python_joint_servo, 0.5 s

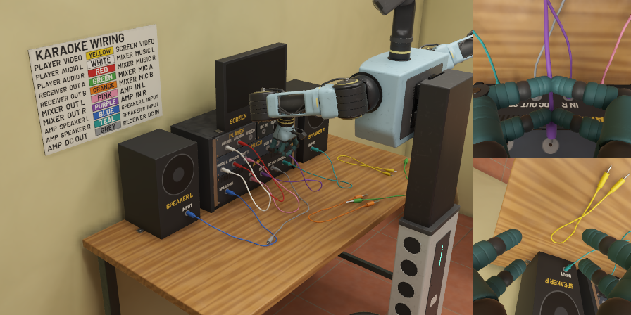R joints 61 120 -92 120 102 -45 -129, 291 -487 191, 26 15 -95, -50 87 0, 57, tips 19 -37 119, 19 37 119, -19 37 119, -19 -37 119. L joints 77 16 -100 85 75 -74 -18, 464 13 135, 5 0 -100, 1 100 0, 0, tips 19 5 109, 19 -6 109, -19 -7 108, -19 6 108. Torso joints 814. Base. Camera -711 1559 1015, 61 -67 -41, -74 -67 -1
right.servo_j([1.070, 2.100, -1.605, 2.088, 1.784, -0.784, -2.248])
right.gripper.move(0.057)
right.move_thumb(0.019, -0.037, 0.119)
right.move_index(0.019, 0.037, 0.119)
right.move_middle(-0.019, 0.037, 0.119)
right.move_ring(-0.019, -0.037, 0.119)
left.servo_j([1.342, 0.280, -1.745, 1.488, 1.314, -1.299, -0.313])
left.gripper.move(0.000)
left.move_thumb(0.019, 0.005, 0.109)
left.move_index(0.019, -0.006, 0.109)
left.move_middle(-0.019, -0.007, 0.108)
left.move_ring(-0.019, 0.006, 0.108)
torso.move(0.814)
base.move(0.000, 0.000, 0.000)

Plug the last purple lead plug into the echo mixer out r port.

right.move_index(0.019, 0.036, 0.118)
left.servo_j([1.345, 0.258, -1.737, 1.428, 1.323, -1.303, -0.361])
left.move_thumb(0.019, -0.001, 0.105)
left.move_index(0.019, 0.002, 0.103)
left.move_middle(-0.019, 0.001, 0.103)
left.move_ring(-0.019, -0.001, 0.103)
